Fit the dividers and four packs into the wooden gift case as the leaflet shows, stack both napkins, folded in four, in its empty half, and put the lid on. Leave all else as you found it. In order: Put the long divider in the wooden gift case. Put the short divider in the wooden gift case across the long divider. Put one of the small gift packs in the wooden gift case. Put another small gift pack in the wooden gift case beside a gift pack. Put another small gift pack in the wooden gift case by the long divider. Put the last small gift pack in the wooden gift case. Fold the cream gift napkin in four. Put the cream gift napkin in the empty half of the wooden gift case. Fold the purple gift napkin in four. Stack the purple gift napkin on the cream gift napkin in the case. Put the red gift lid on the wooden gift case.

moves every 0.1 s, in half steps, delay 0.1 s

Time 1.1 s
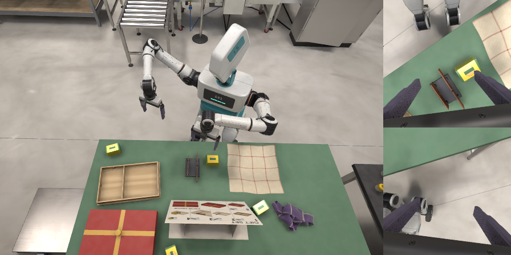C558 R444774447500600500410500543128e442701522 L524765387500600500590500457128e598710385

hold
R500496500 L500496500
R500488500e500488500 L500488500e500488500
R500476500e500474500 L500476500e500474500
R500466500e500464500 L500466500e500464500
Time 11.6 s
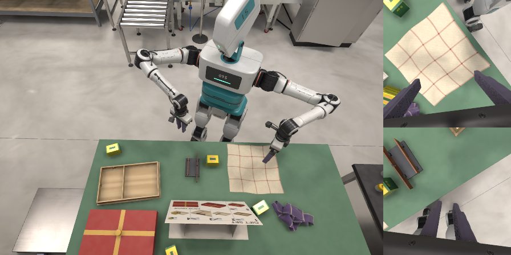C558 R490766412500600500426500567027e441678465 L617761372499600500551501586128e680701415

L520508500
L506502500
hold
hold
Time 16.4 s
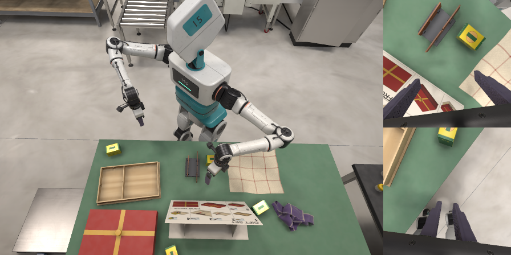C558 R428766421500600500451500587027e398677490 L542763341500600500569500572128e609703365

B500500578
B500500580
B500500581
B500500581
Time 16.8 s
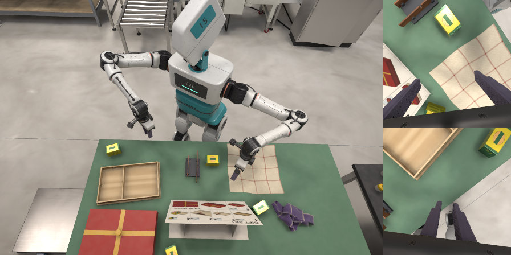C558 R443766400500600500431500572027e398677459 L573763350500600500549501587128e632703389

B500500581
B500500581
B500500579
B500500576
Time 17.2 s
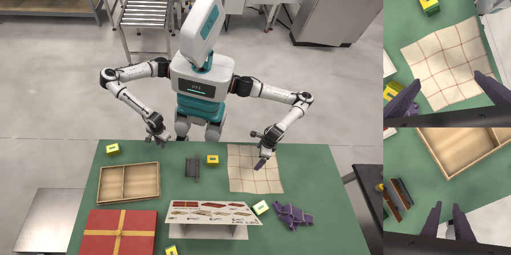C558 R464766382500600500415500553027e405677429 L602763367500600499526501597128e650703419

B500500573
B500500569
B500500565
B500500560
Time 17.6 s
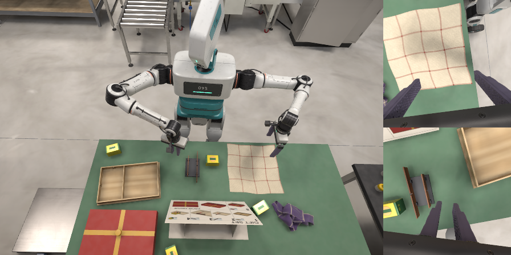C558 R485766372500600500406500533027e417677403 L623763387500600499504501600128e658703450

B500500555
B500500549
B500500543
L500500498 B500500536
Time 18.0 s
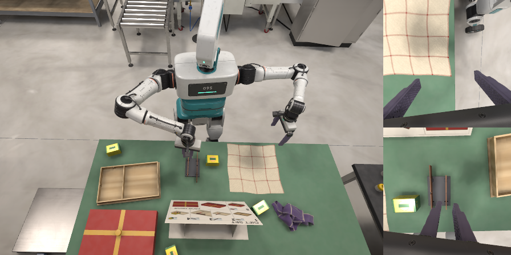C558 R502766367500600500401500517027e431677387 L635763405500600499488501599128e660703474

B500500529
R498500500 B500500522
L498500500 B500500514
L498500498 B500500506
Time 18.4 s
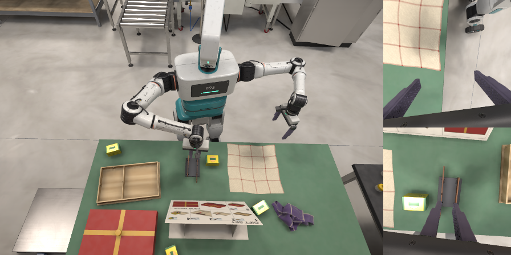C558 R510766366500600500400500509027e439677378 L641763414500600500480500598128e659703487

hold
hold
hold
R506514498500498500500
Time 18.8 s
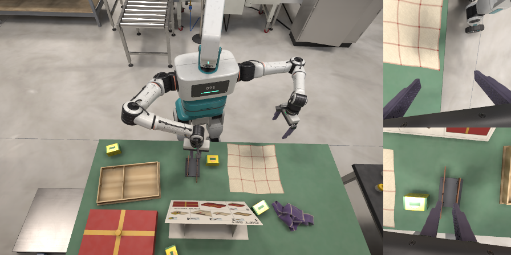C558 R511766366500600500400500508027e440677378 L641763415500600500479500598128e659703487

R512532496500496500500
R518552496500494500500
R522566496500494500500
R514570496
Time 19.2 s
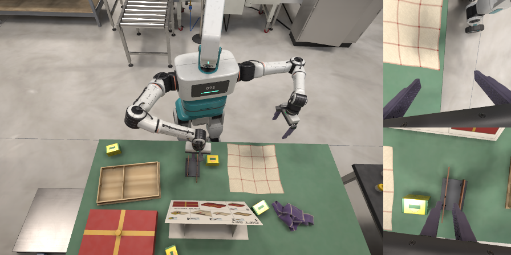C558 R514774365500600500400500505027e443681375 L641763415500600500479500598128e659703487

R506566498e518530488
R502550500e508518494
R500534500
R500516500
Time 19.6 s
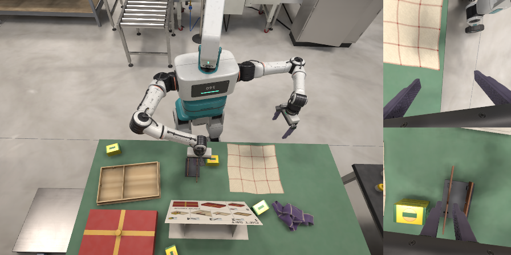C558 R515787365499600500400499504027e448688373 L641764415500600500479500598128e659703487

hold
R500500500
hold
R500502500
R500518500
R500534500
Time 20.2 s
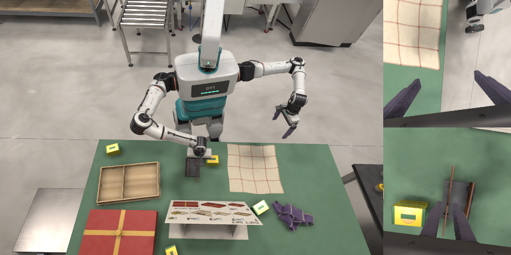C558 R515789365500600500400500504027e448689372 L641763415500600500479500598128e659703487

R500538500
R500534500
R500524500
R500516500
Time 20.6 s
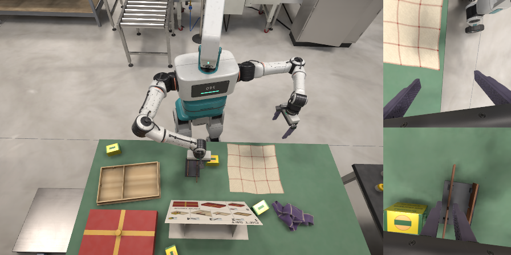C558 R515796365500600500400500504027e450693371 L641763415500600500479500598128e659703487

R500508500
hold
hold
R500500500500500500474
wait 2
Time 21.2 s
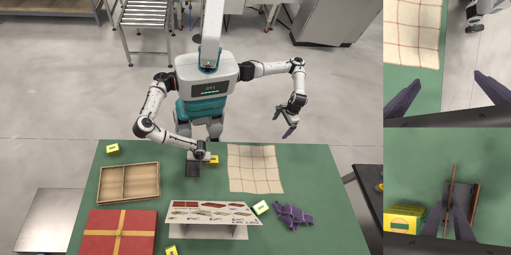C558 R515799365500600500400500504027e450695371 L641763415500600500479500598128e659703487

hold
hold
hold
hold
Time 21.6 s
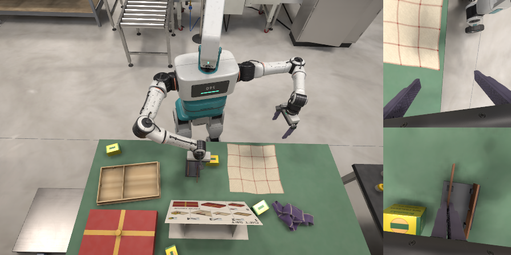C558 R515799365500600500400500504004e450695371 L641763415500600500479500598128e659703487

hold
R500478500
R498454500e488468506
R490430498e476454512
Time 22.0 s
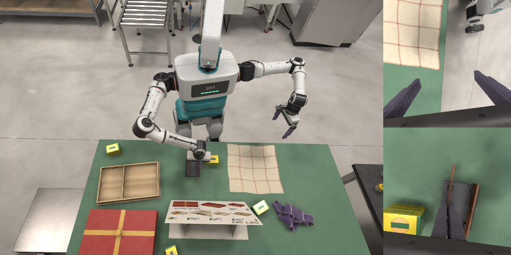C558 R515797365500600500400500504004e449694371 L641763415500600500479500598128e659703487

R476420496500498500500e462456517
R440440487e435472525
R404470480502496500500e413490534
R388490476e401500544
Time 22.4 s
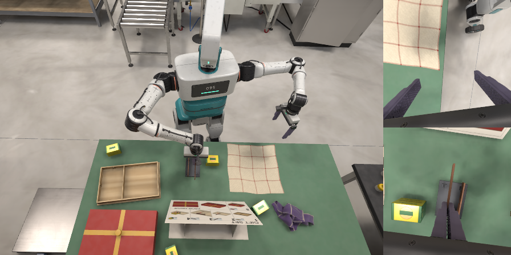C558 R509782363500600499400500503004e440685375 L641763415500600500479500598128e659703488

R384498476502496502500e409506548
R384500476502496502500e417510552
R384500476502496502500e425514554
R387500474500496502500e427528559
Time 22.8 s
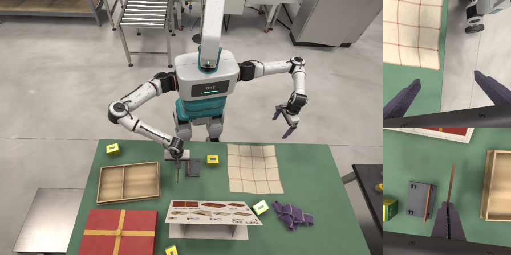C558 R483781358501600501400501500004e419686386 L641764415500600500479500598128e659703488

R385500474500496502500e435534559
R382502476502496502500e445528557
R384500476502496502500e455518555
R386500476500496502500e467514545
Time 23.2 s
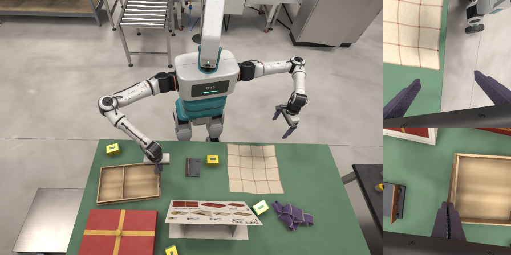C558 R458780352501600502400501497004e404693400 L641763415500600500479500598128e659703488

R387500474500496502500e473514539
R385500474500496502500e479508534
R384502476500496502500
R385500474500496502500
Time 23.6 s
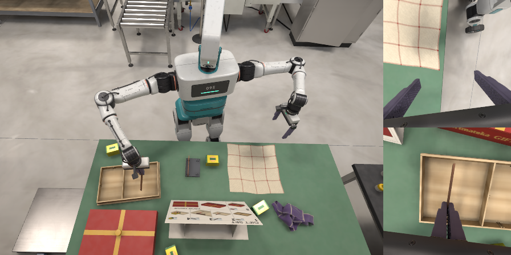C558 R432781347501600503400501493004e397696410 L641763415500600500479500598128e659703488

R385500474500496502500
R387498474500496502500
R388502476500496502500
R402520478500496502500
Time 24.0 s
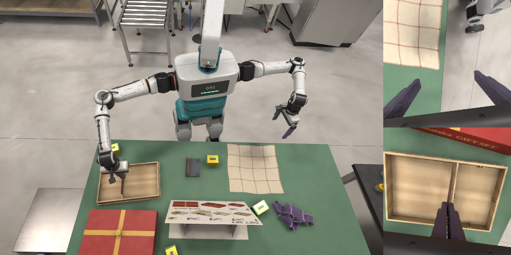C558 R406781342501600503400501490004e396697412 L641763415500600500479500598128e659703488

R424538480
R456542487500498504500
R486538494
R500522498
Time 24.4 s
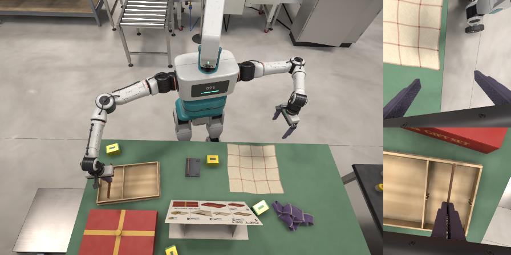C558 R390787338500600504401501488004e398699407 L641763415500600500479500598128e659703488

hold
hold
R500500498
R500502498500500498500
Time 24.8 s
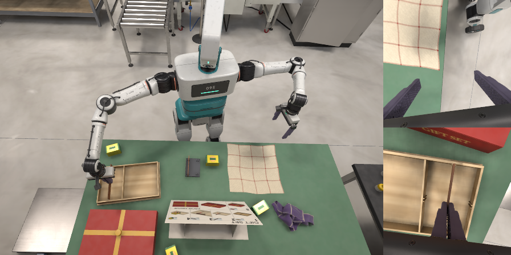C558 R389790338499600504401500488004e399700407 L641763415500600500479500598128e659703488

R498504498
R498508500
R500510500
R500510500
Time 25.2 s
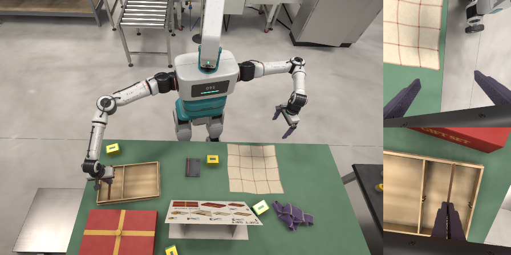C558 R389791338500600504401500488004e399700406 L641763415500600500479500598128e659703488

R500510500
R500506498
R500502496
hold
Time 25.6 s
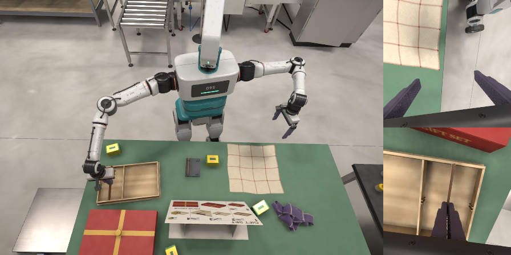C558 R389793337500600504401500488004e400701405 L641763415500600500479500598128e659703487

R500500498498500500500
R500504500494500500500
R500506500492500500500
R500508500
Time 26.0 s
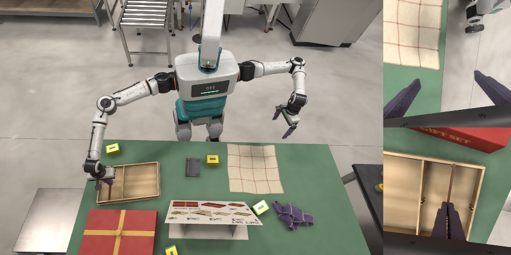C558 R389794337500600501401500488004e399701406 L641763415500600500479500598128e659703487

R500512500498500498500
R500512500
R500512500500500500500
R502510500
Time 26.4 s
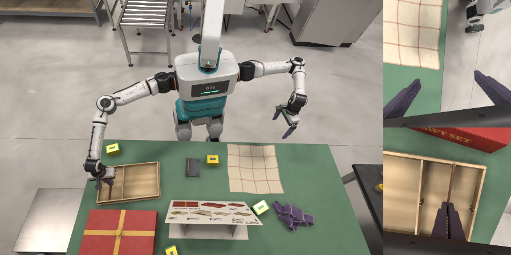C558 R389796337501600500401501488004e398702407 L641763415500600500479500598128e659703488

R502510500
R500512500
R500512500
R500512500
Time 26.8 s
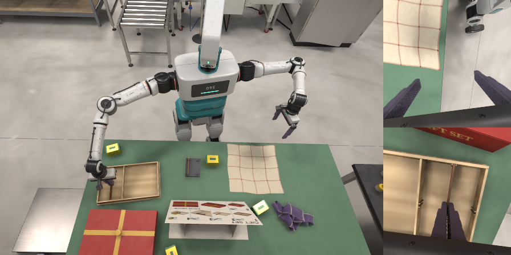C558 R389798337501600500401501488004e399702407 L641763415500600500479500598128e659703488

R500510500
R500510500
R500510500
hold
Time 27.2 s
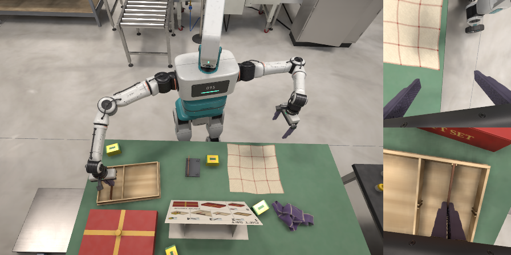C558 R389800337500600500401500488004e399703406 L641763415500600500479500598128e659703487

R500502500
hold
hold
hold
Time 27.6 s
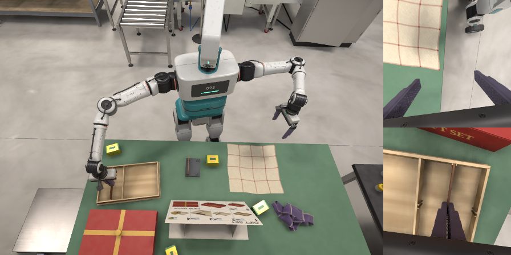C558 R389800337501600500401500488004e399703406 L641763415500600500479500598128e659703488

hold
hold
R500502500500500500515
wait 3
R500496500
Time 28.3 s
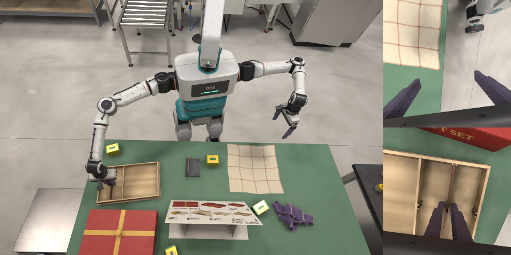C558 R389800337500600500401500488019e399703406 L641763415500600500479500598128e659703488

R500478500
R500456500
R500428502
R506412504500494500500
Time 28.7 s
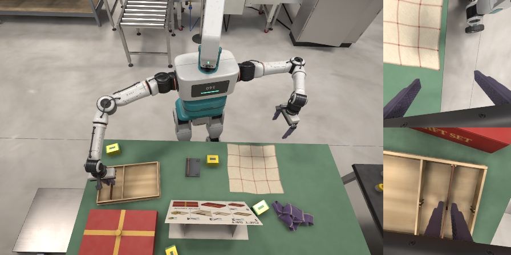C558 R389795337500600500401500488019e398702408 L641763415500600500479500598128e659703487

R534422511500474500500
R562446517502454500503
R578472522502442500500
R585492526502434500500
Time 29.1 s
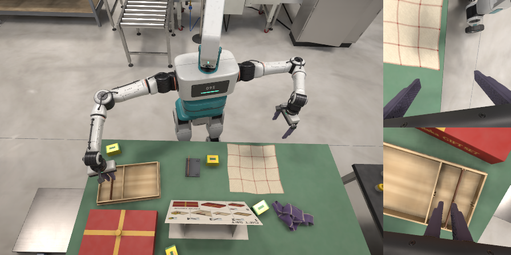C558 R396779339500600499405500470019e395699414 L641763415500600500479500598128e659703487

R587500526500432500500
R587500526500432498500
R587500526502434498500e504494496
R587500526502434500503e506490488
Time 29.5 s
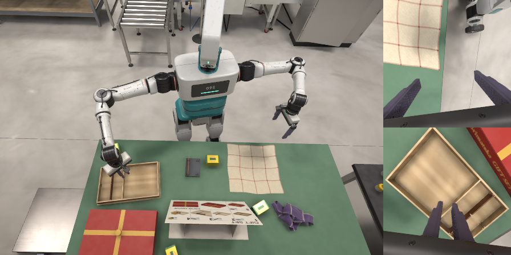C558 R416777345500600499432499427022e394700417 L641763415500600500479500598128e659703487

R587500526500432500500e506492488
R587502526500432498500
R587500526502434498500
R587500526502434500500
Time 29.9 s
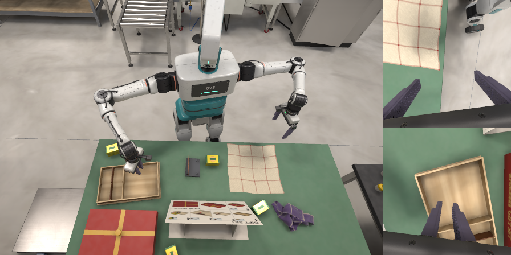C558 R435778351500600499478499403025e395698414 L641763415500600500479500598128e659703487

R587500526500434500500
R587500526500434498500
R587500526502434498500e529486457
R587500526502434498500e535482453
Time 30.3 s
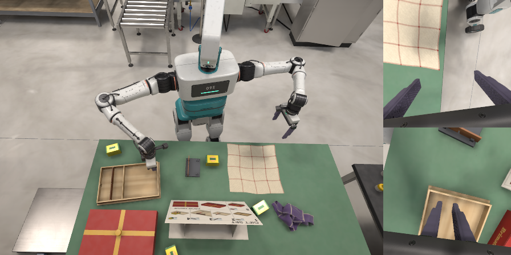C558 R454777356499600500529500404025e399696406 L641763415500600500479500598128e659703487

R587500526500432498500e539482453
R587500526500432500500e545488449
R587498526500434500500e551492447
R587500526500434498500e557490449
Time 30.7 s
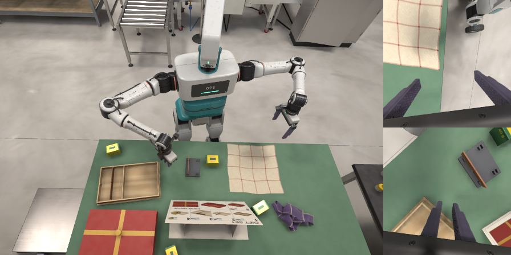C558 R474777362499600500573501431025e409693394 L641763415500600500479500598128e659703487

R587502526500434498500
R586504524500436498500
R574526522500444498500
R556548517500458498500
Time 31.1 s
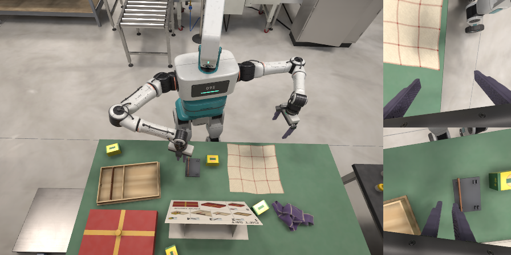C558 R493778368500600500597500476025e423691383 L641763415500600500479500598128e659703487

R530552509500478498500
R510542502500492500500
R500522500
hold
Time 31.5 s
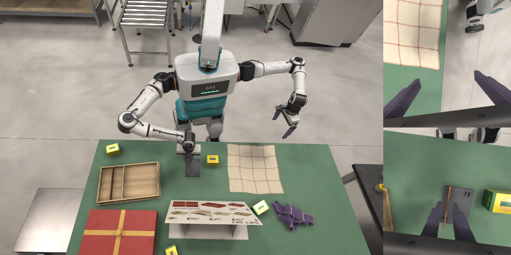C558 R501788370499600500600501497025e431696378 L641763415500600500479500598128e659703487

R500500500
hold
R500504500
R500518500
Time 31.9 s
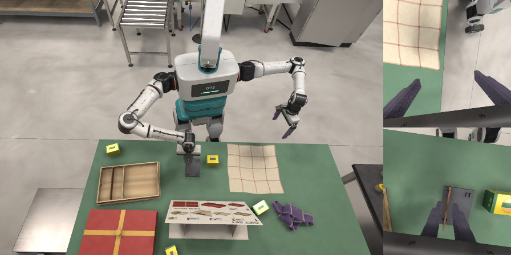C558 R501789370500600500600500497025e431696378 L641763415500600500479500598128e659703488

R500532500e506510496
R502538500e510512494
R502534500
R500526502
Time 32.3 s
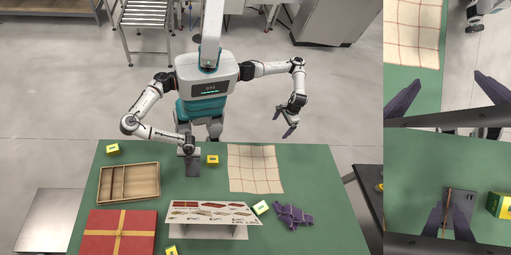C558 R501796370500600500600500497025e432699377 L641763415500600500479500598128e659703488

R498518500
R500508500
hold
hold
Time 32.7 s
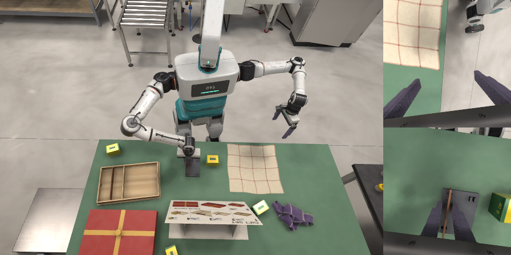C558 R501799370500600500600500496025e433701376 L641763415500600500479500598128e659703488

R500500500500500498476
hold
R500500500500500500500
hold
